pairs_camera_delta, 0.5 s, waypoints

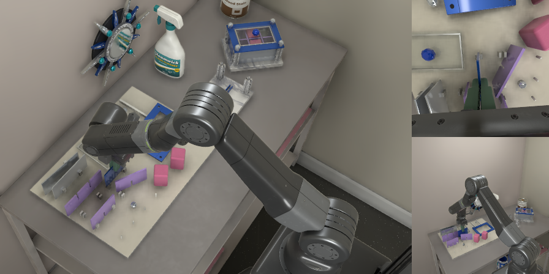R -260 82 1555, -8 55 83, 84 49 -25, 2. Base. Camera 1445, 8 -55 -83

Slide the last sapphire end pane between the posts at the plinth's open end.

position x=+38 y=-81 z=-67 rotation rx=-0.7 ry=+4.1 rz=+6.7 grip=-2
